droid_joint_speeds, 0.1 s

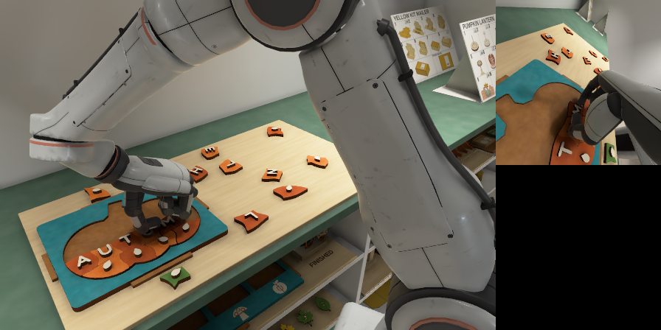R joints -5 24 102 -63 93 107, 557 -99 830, 0 -4 -100, -42 -91 4, 12, tips 25 43 154, 25 89 157, 9 64 89, -15 61 79, -31 59 72. Torso joints 397. Base. Camera 110 336 1313, 43 -75 -50, -87 -49 -3

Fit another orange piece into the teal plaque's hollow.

[0.00, 0.00, 0.00, 0.00, 0.00, 0.00, 0.89, 0.001, -0.012, 0.001, 0.000, 0.000, 0.000, 0.000, 0.000, 0.000, 0.000, 0.000, 0.000, 0.000, 0.000, 0.000, 0.000, 0.000, 0.000, 0.00]
